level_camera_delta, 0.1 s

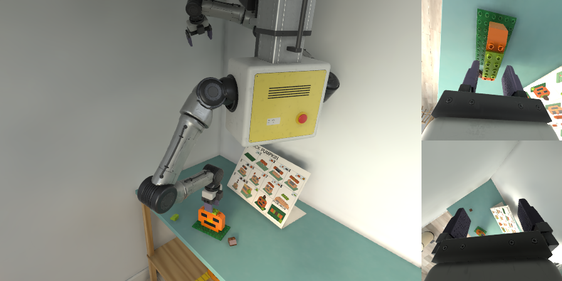R -51 141 1421, 12 85 52, 91 -30 28, 94. L 22 815 974, 0 100 0, 52 0 85, 46. Base. Camera 947, 1 44 90, 100 -2 0

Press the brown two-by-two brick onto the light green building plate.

R500500500 L480487536500507500500 B500500500
